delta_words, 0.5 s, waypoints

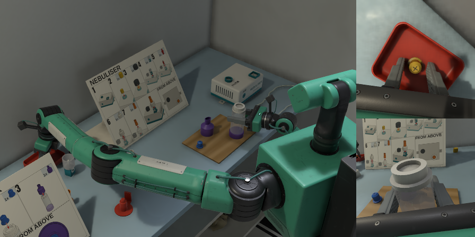R 234 1188 1603, -91 11 40, 40 0 92, 51. L -468 1265 1417, -24 97 4, 20 1 98, 38. Camera 2139, 1 60 80, 100 -2 0

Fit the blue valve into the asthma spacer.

R down 2 tipaway 0 close 10 L right 29 up 59 away 5 tipaway 1 cw 6 tipright 1 open 9
